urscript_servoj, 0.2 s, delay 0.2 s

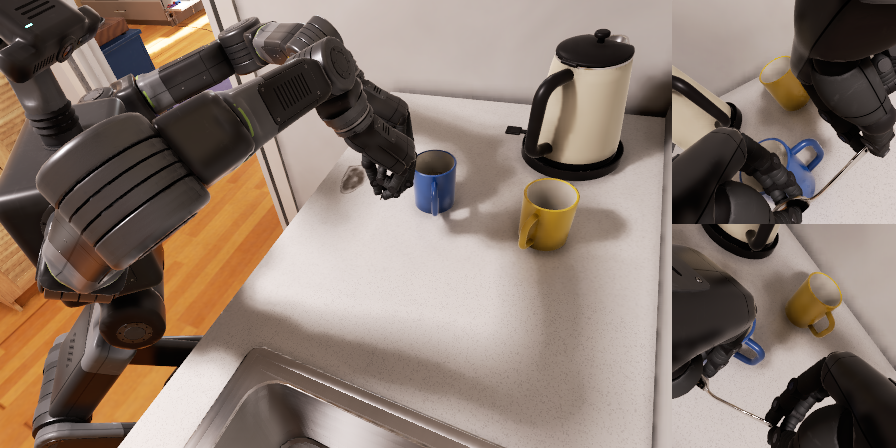R joints -31 142 48 106 -77 71 -101, 486 -208 135, -19 10 -98, 90 -39 -21, 0, tips 15 41 124, 24 52 125, 6 53 125, -10 40 59, -21 40 54. L joints 105 7 -79 81 -107 73 -132, 528 -124 124, -5 -9 -99, -86 51 -1, 2, tips 15 -38 124, 24 -55 126, 7 -55 126, -10 -43 56, -22 -42 51. Torso joints 227. Camera 322 -730 595, 11 72 -69, 94 -30 -16
servoj([-0.5359, 2.4825, 0.8350, 1.8476, -1.3412, 1.2311, -1.7645]) # right
rq_move(255) # right
set_thumb([0.015, 0.041, 0.124]) # right
set_index([0.024, 0.052, 0.125]) # right
set_middle([0.006, 0.053, 0.125]) # right
set_ring([-0.010, 0.040, 0.059]) # right
set_little([-0.021, 0.040, 0.054]) # right
servoj([1.8252, 0.1154, -1.3757, 1.4170, -1.8589, 1.2766, -2.2979]) # left
rq_move(250) # left
set_thumb([0.015, -0.038, 0.124]) # left
set_index([0.024, -0.055, 0.126]) # left
set_middle([0.007, -0.055, 0.126]) # left
set_ring([-0.010, -0.043, 0.056]) # left
set_little([-0.022, -0.042, 0.051]) # left
set_torso([0.227])

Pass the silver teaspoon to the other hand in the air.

rq_move(254) # right
set_thumb([0.017, 0.060, 0.116]) # right
set_index([0.021, 0.043, 0.121]) # right
set_middle([0.005, 0.043, 0.120]) # right
set_ring([-0.010, 0.041, 0.057]) # right
set_little([-0.022, 0.041, 0.051]) # right
rq_move(174) # left
set_thumb([0.015, -0.023, 0.124]) # left
set_index([0.024, -0.069, 0.126]) # left
set_middle([0.007, -0.070, 0.125]) # left
set_ring([-0.010, -0.042, 0.061]) # left
set_little([-0.021, -0.040, 0.055]) # left
